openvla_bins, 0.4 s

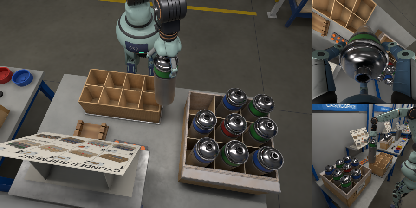R 41 -154 764, 0 47 88, 99 10 -5, 90, tips 0 -55 147, 47 26 147, -45 24 147. Base. Camera 1083, 0 -47 -88

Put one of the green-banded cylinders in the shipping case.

41 120 144 127 117 109 135 128 128 128 128 128 128 128 128 128 128 128 128
